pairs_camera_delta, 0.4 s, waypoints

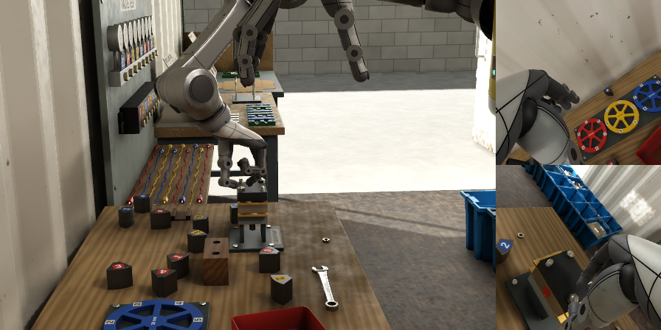R -12 42 1315, 2 97 24, 87 -13 48, 9, tips 17 33 122, 18 69 124, 7 46 80, -11 43 71. L 61 -103 726, 2 97 25, 100 -3 1, 104, tips 9 10 133, 25 -112 135, 6 -113 135, -11 -113 131. Base. Camera 1349, -2 -97 -25

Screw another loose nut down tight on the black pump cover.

R: position x=+0 y=+4 z=+1 rotation rx=-0.2 ry=-39.5 rz=-10.1 grip=-1 thumb thumb_x=+0 thumb_y=+0 thumb_z=+0 index index_x=+0 index_y=+0 index_z=+0 middle middle_x=+0 middle_y=+0 middle_z=+0 ring ring_x=+0 ring_y=+0 ring_z=-1 | L: position x=+0 y=+0 z=+0 rotation rx=+0.0 ry=+0.0 rz=+0.1 | base forward=+0 left=+0 turn_left=+0.0
